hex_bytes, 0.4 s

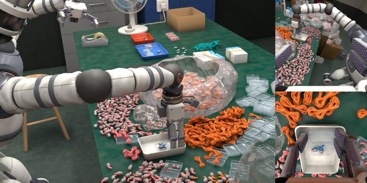R 75 639 950, 0 100 0, 23 0 -97, 60. L -243 327 1312, 27 27 -93, -90 -28 -34, 120. Camera 1410, -3 43 90, 100 7 0

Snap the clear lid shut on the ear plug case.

80080080080080080095B800800800800800800000
